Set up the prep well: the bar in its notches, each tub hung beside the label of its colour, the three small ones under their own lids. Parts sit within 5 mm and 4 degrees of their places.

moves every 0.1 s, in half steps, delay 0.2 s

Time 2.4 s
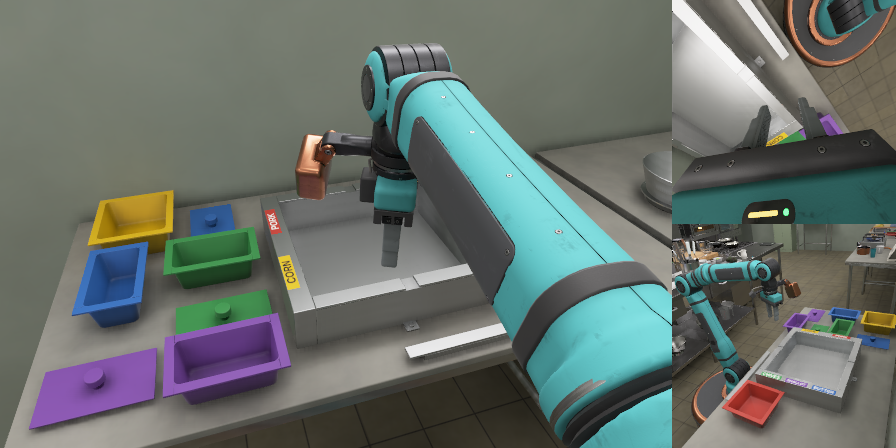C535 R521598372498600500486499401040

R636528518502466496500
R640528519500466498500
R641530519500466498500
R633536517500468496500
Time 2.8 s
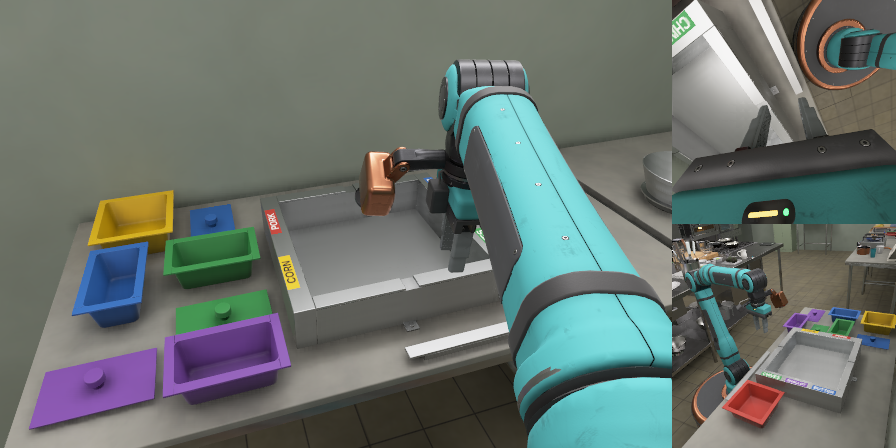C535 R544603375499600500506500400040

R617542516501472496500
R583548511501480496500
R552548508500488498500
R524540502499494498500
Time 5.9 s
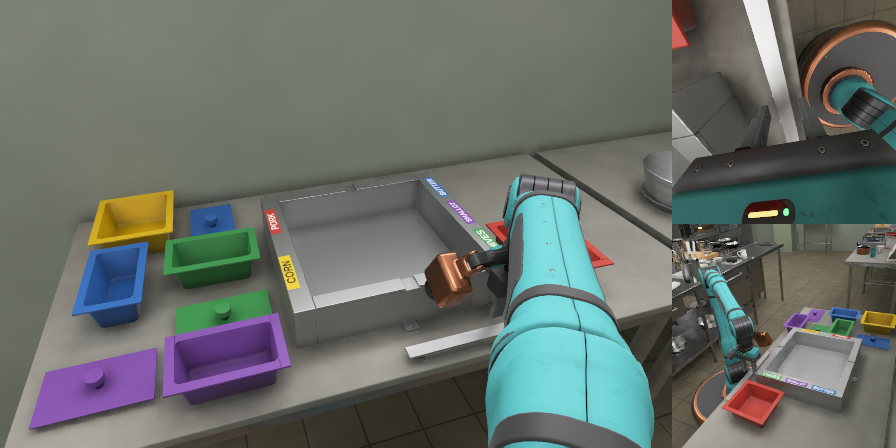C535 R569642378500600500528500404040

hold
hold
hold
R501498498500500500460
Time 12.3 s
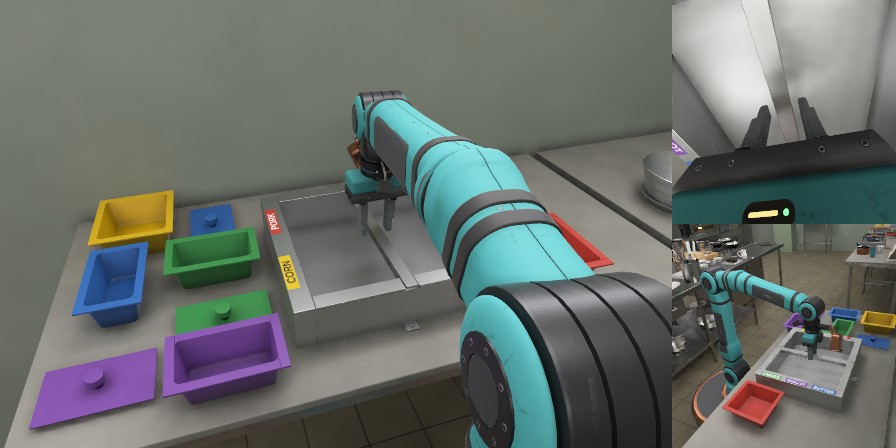C535 R518628428500600500404500472040

hold
R499484498
R499468498
R493440496
R481422492
R454420486
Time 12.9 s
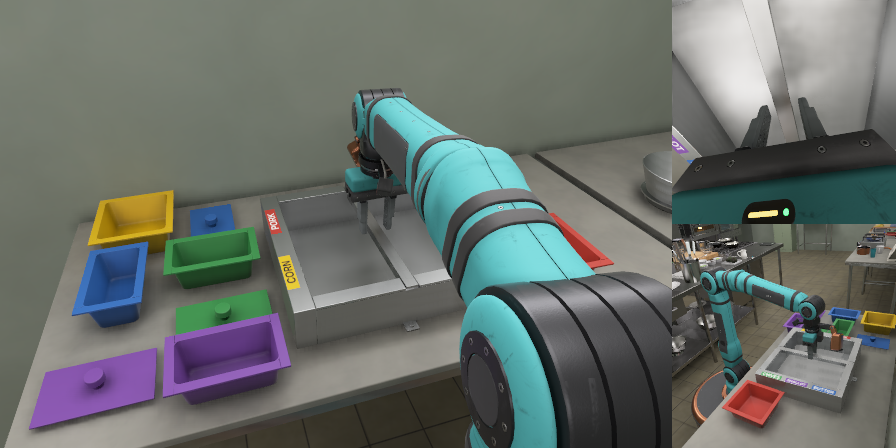C535 R518627428500600500404500472040

R423432479500500500492
R389456473
R368478467
R354492465
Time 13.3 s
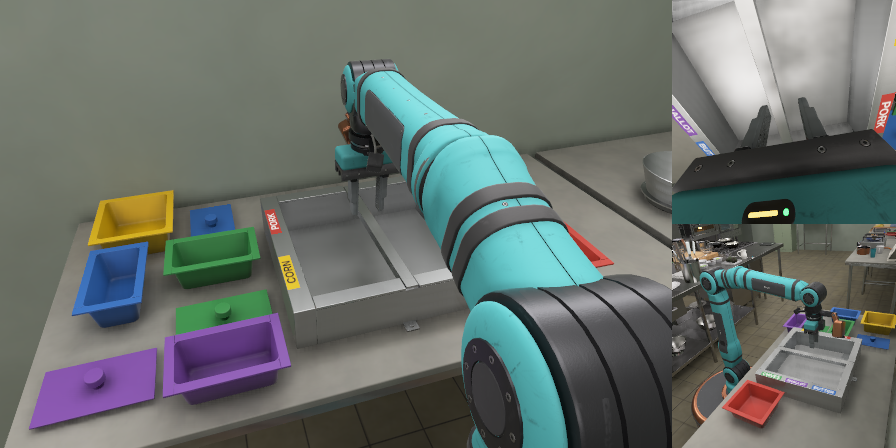C535 R512614427500600500404500472034

R351500462
R349502461499502502500
R349502461
R348502464
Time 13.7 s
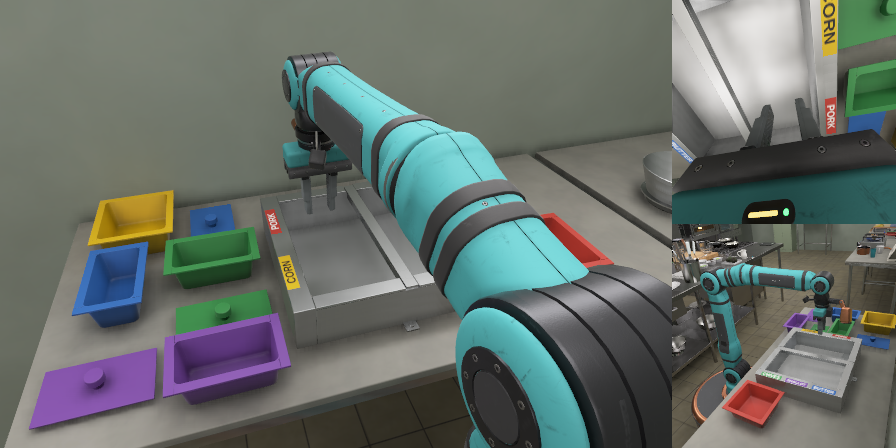C535 R488612422501600500404501472032

R348502464
R348502463
R348502463
R348502463
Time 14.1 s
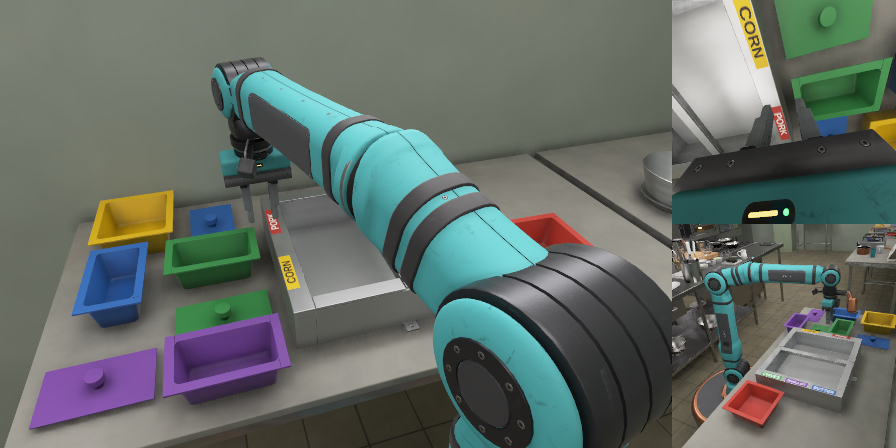C535 R463612416501600500404501472032

R348504463
R348504463
R348504463
R350508463
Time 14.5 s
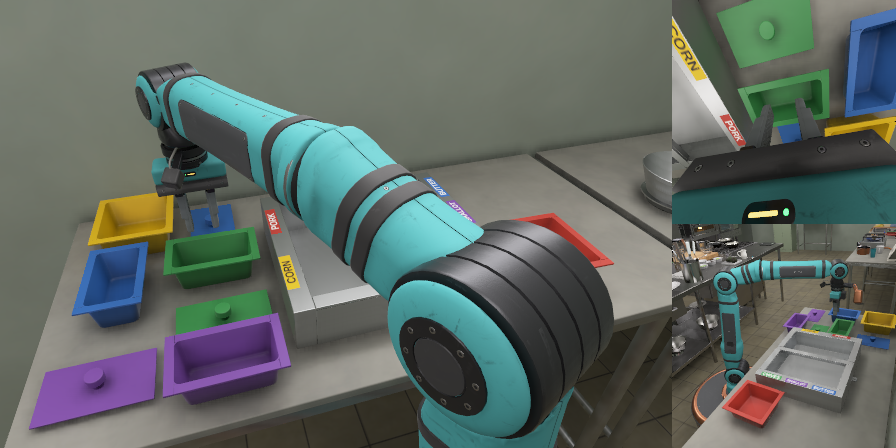C535 R437613410501600500404501472032

R356514465
R378532469
R405546477
R442554485
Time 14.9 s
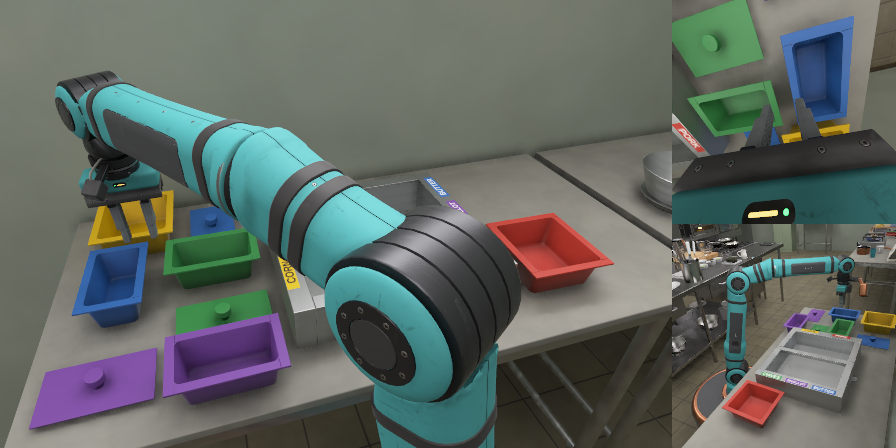C535 R411614404501600500404501472032

R471550494
R491538495
R499528498
R501516498
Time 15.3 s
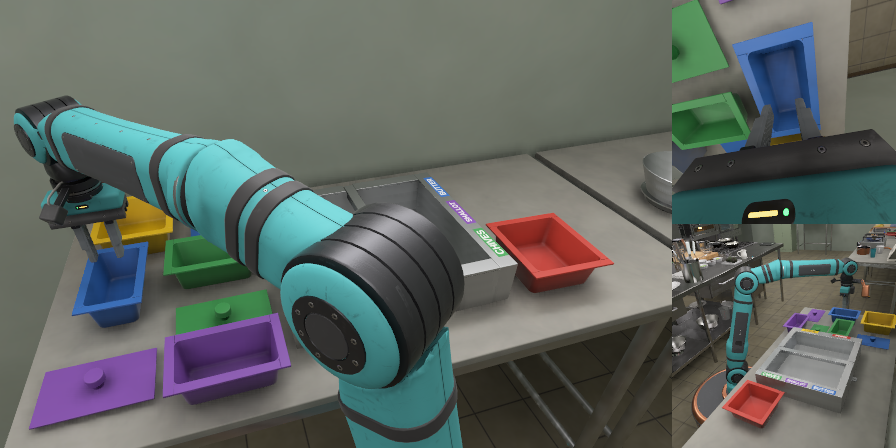C535 R399622401501600500404501472032

R502510499
R502504499
hold
hold
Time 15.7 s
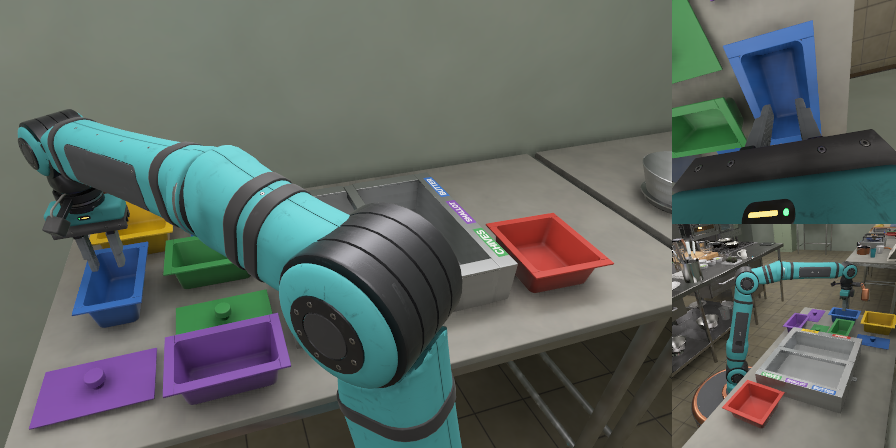C535 R398627400500600500404500472032

hold
hold
hold
R504496499
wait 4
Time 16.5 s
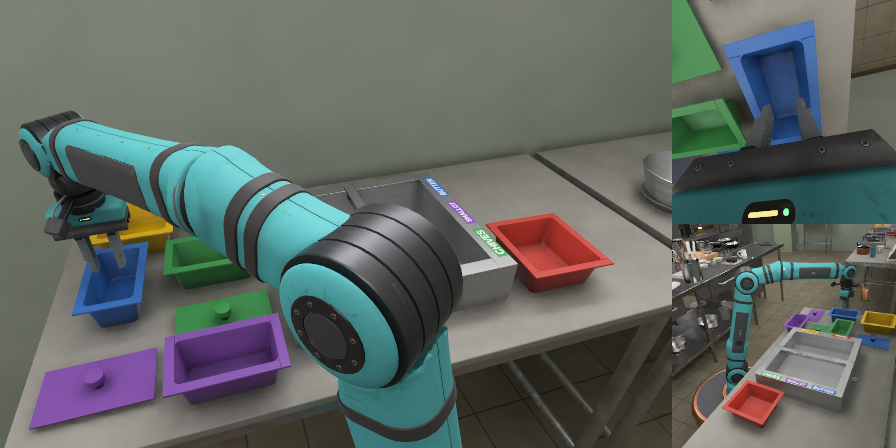C535 R398627400500600500404500472032

R502508499
R504522499
R504540501
R504550501
R502548499
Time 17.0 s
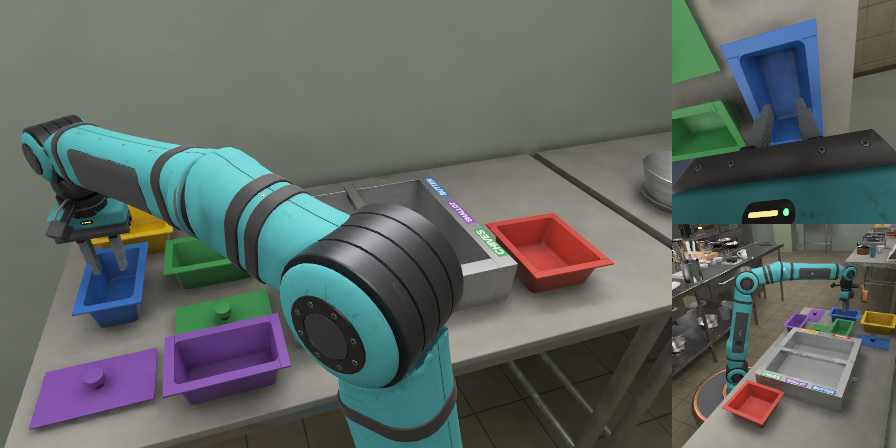C535 R398629401500600500404500472032

R502540499
R502528499
R502520499
R502512499
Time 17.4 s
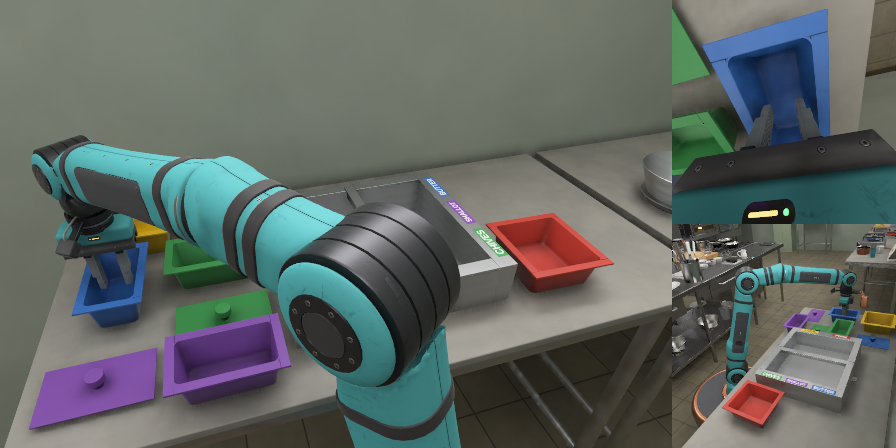C535 R399637401500600500404500472032

R502506499500500500528
hold
R502498499
R502496499
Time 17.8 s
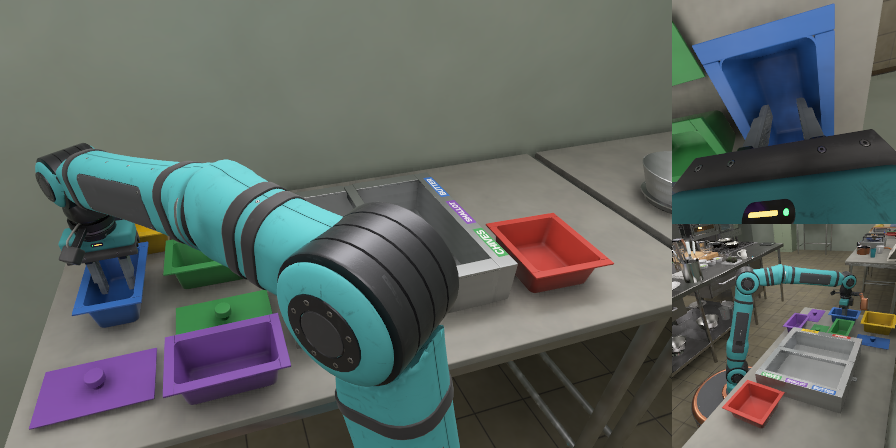C535 R399640401500600500404500472046

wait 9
R502482499
R502464499
R502434499
R502406499
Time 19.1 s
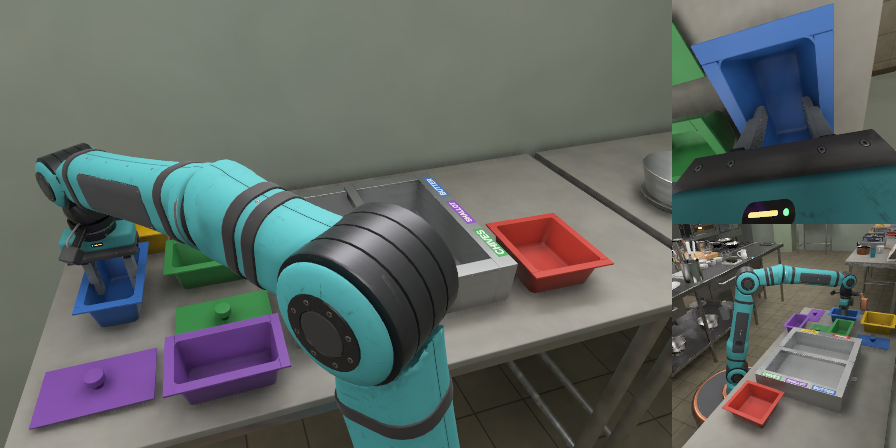C535 R399640401500600500404500472049

R504380499502502501500
R512368503500504500500
R530378511500510500500
R552400521500516500500
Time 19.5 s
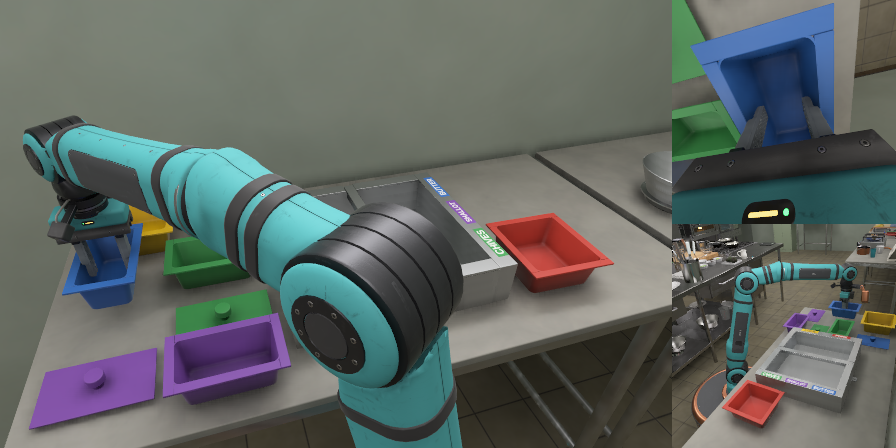C535 R399626401500600500404500473049

R582434534500526500500
R608462546500536500500
R628484555500542500500
R639494561500546500500
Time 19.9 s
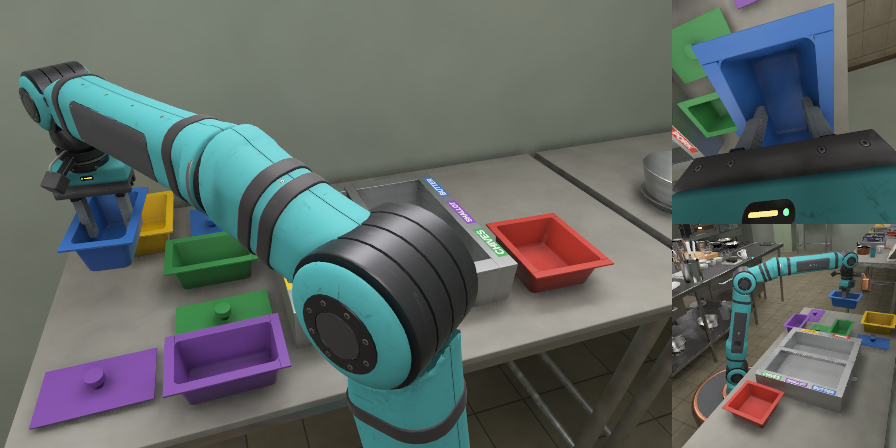C535 R404610403500600500402500479049

R644494562500546500500
R646496564500548500500
R647496565502548500500
R646498565502548498500
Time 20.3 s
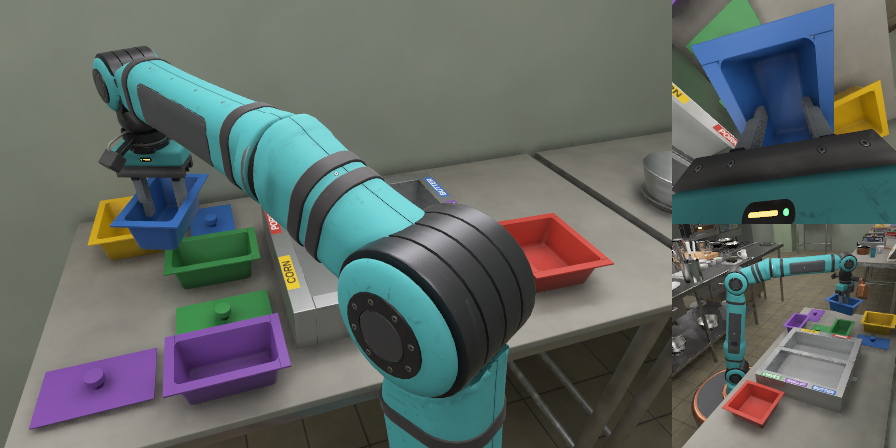C535 R428607414500600500400500507049

R646498563502548498500
R645498562499548498500
R647500564500548500500
R645498564502548499500
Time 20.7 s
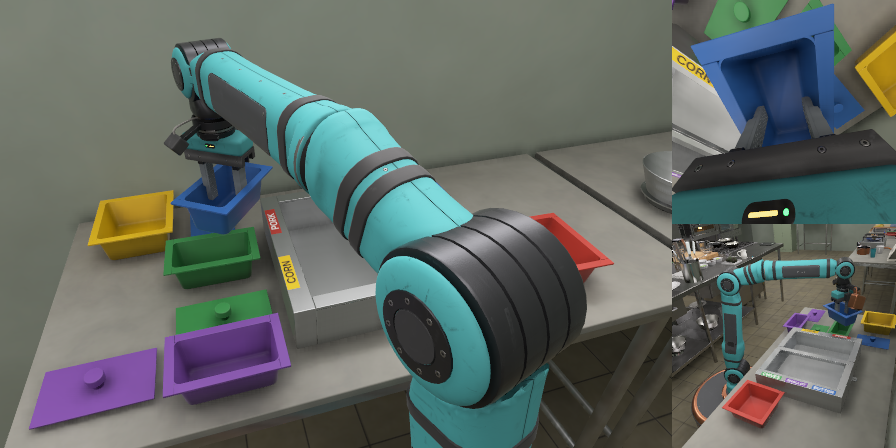C535 R452607425499600500406499534049

R646498565502548499500
R646496564501548497500
R646498564500548497500
R647498565500548497500
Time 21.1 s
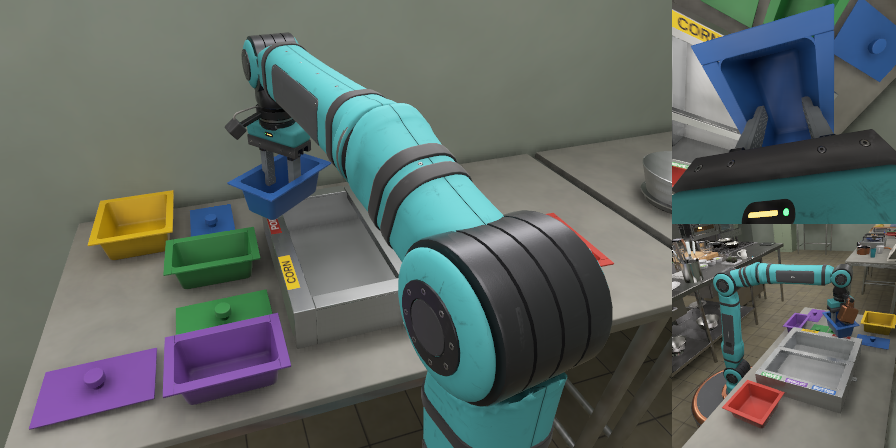C535 R476607436499600500420499559049

R646498564501548499500
R644498563501548499500
R641500563501546498500
R635500560501544498500
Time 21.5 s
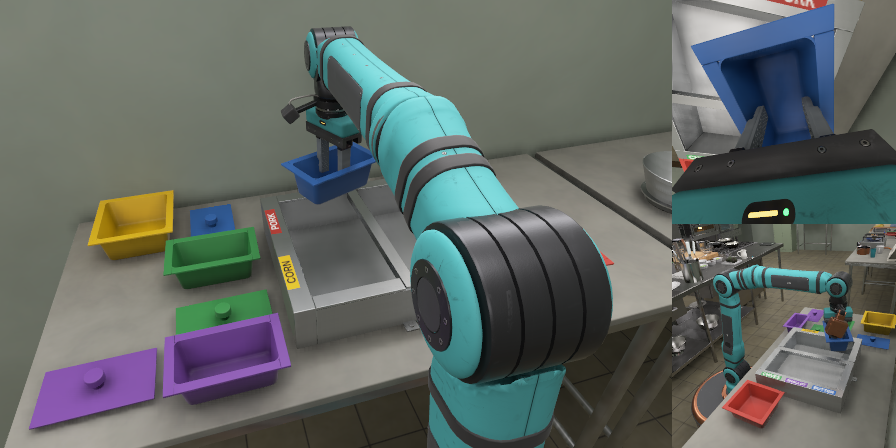C535 R498607446499600500437500577049

R617510553501538498500
R595520542501532498500
R563530526501522498500
R535536515
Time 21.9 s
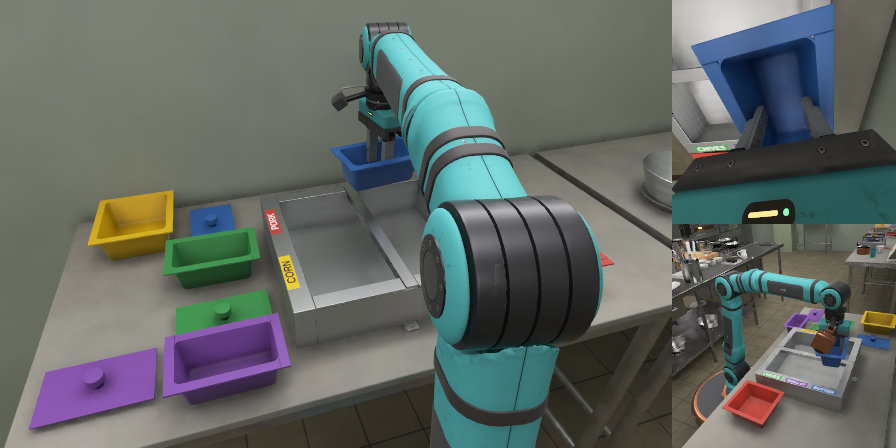C535 R523608457499600500462499593049

R515534507
R504524501501502498500
R501516498
R499510498
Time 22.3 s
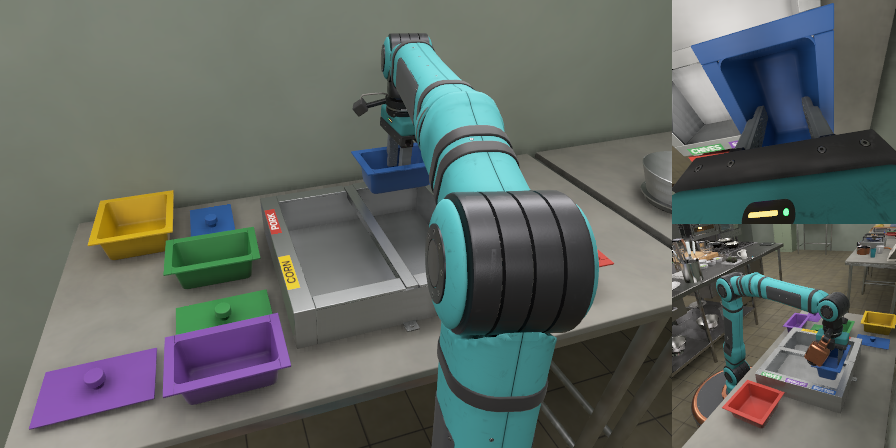C535 R532613461499600500471500596049

hold
hold
hold
hold
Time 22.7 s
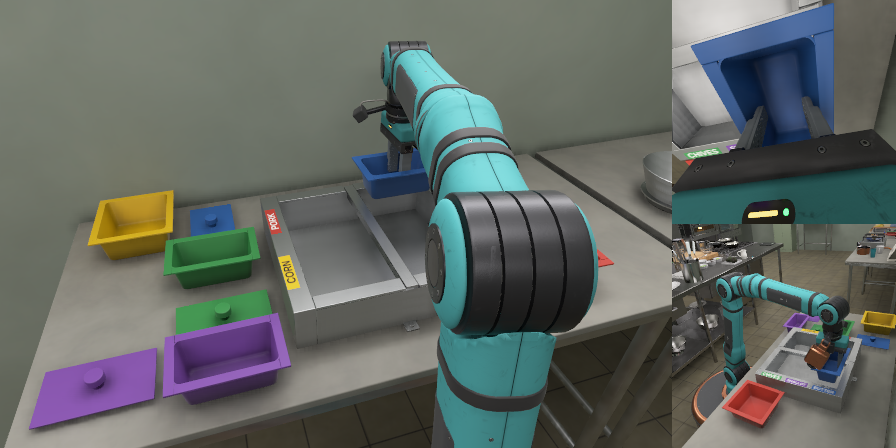C535 R532616461500600500472500596049

hold
hold
R497496497
hold
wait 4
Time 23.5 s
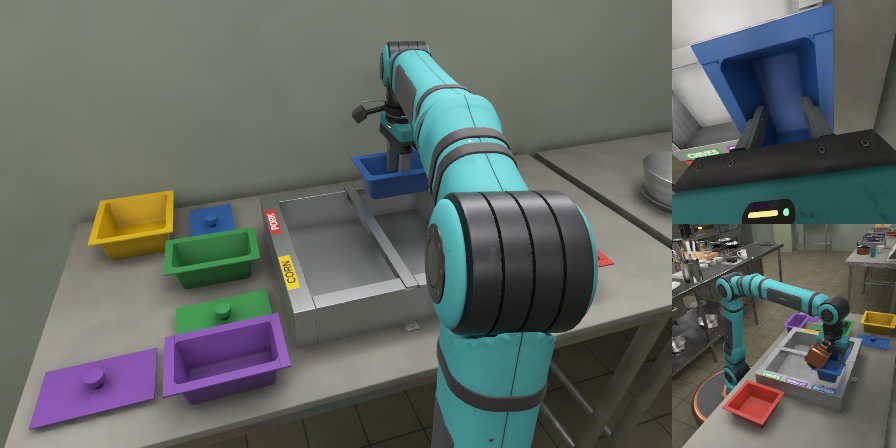C535 R532616461500600500472500596049

hold
R499510496
R499528496
R499552496
R499570496
R499570498
R499560498
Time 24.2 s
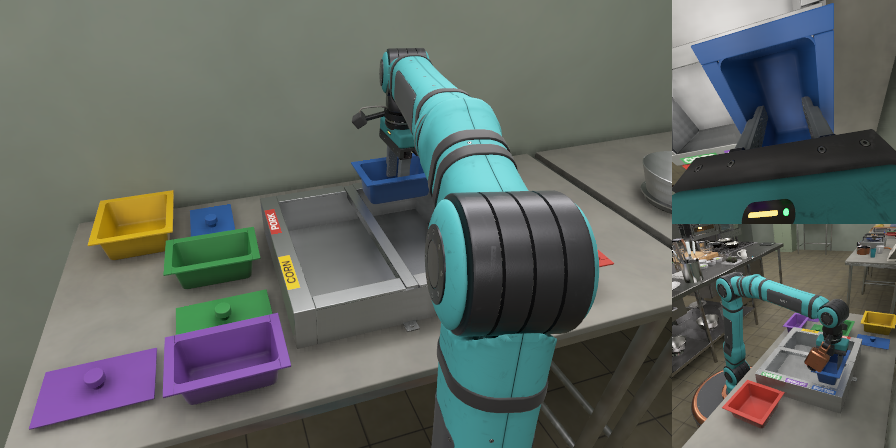C535 R532620461500600500472500596049

R499542498
R499528498
R499516496
R499510498
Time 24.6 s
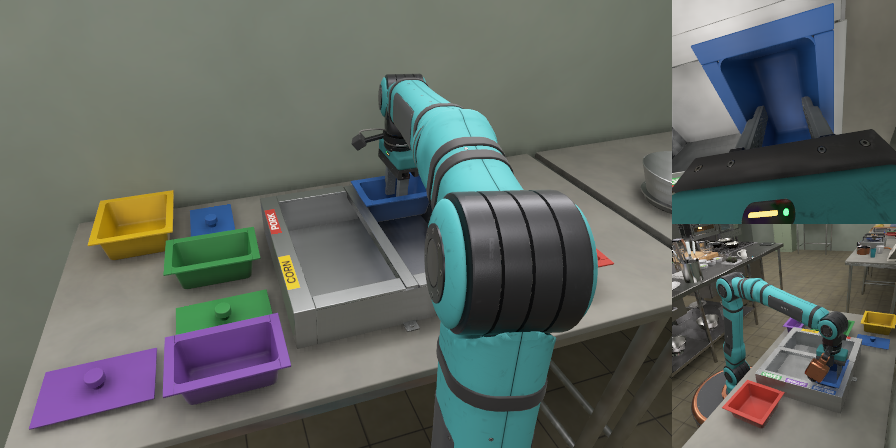C535 R532632461500600500472500596049

hold
hold
hold
hold
